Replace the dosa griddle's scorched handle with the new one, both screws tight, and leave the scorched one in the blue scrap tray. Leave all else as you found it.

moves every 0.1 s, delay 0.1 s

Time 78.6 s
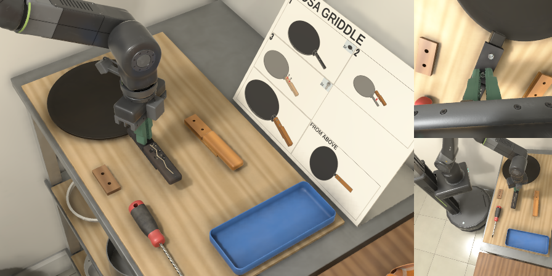C548 R466737470499600500548500588008e396621450

hold
R499499500
R499495500
R499491500501503500500
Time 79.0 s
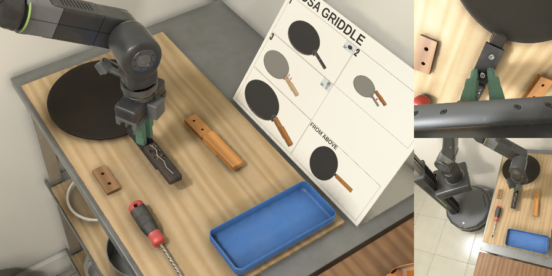C548 R466737470499600500547501588014e396621450

R499493499500522500500
R499497499500543500500
R498500500500553500500
R498499500500555500500
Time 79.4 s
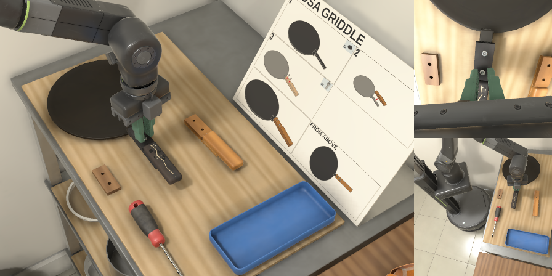C548 R466735470499600500579500562014e395620450

R499499500500555500500
R499499500500555500500
R499499499499555500500
R499499499499555500500
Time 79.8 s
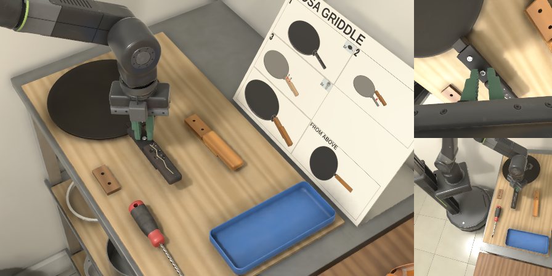C548 R466735470500600501599500486014e395620450

R499499500500555500500
R498499500500555500500
R498499500500554500500
R499500500500554500500
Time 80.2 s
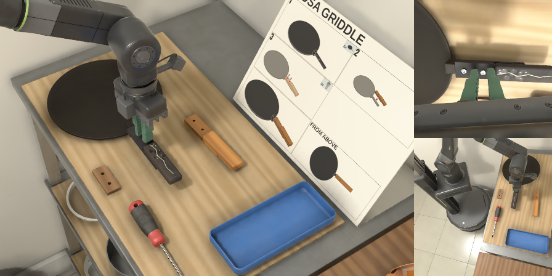C548 R466735470500600500558500419014e395620450

R499499500500555500500
R499499499500555500500
R499499499500555500500
R499499500500555500500
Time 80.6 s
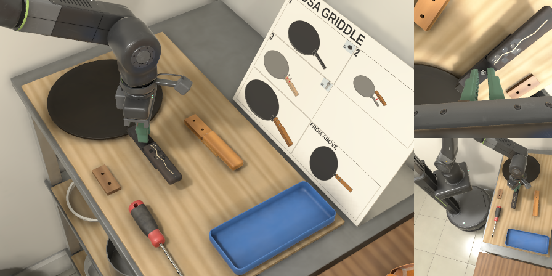C548 R466735470500600500482500402014e395620450

R499499500500555500500
R498499500500555500500
R498500500500555500500
R499500500500552500500
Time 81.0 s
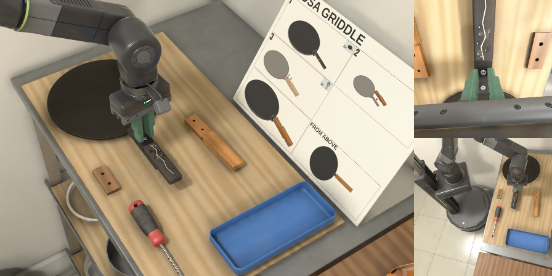C548 R466735470499600500416499446014e395620450

R499502499500540500500
R499504499500526499500
R498505500500513499500
R498503500
